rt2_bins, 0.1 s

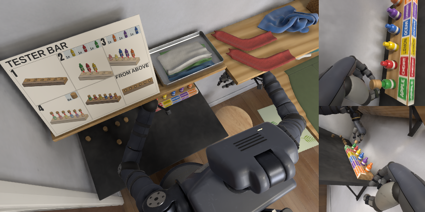R 470 -386 73, 16 50 -85, 52 69 50, 10, tips 15 29 124, 15 65 125, 6 43 74, -10 40 66, -21 39 60. L 581 42 100, 29 28 -91, -68 73 1, 9, tips 15 -30 124, 16 -63 125, 7 -45 63, -10 -43 56, -22 -42 51. Base. Camera 98 219 1085, 38 -20 -90, -47 -88 0

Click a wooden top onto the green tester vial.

0 128 128 128 128 128 128 228 128 128 128 128 128 128 128 128 128 128 128 128 128 128 128 128 128 126 128 128 128 255 128 128 128 128 128 128 128 128 128 128 128 128 128 128 128 128 128 128
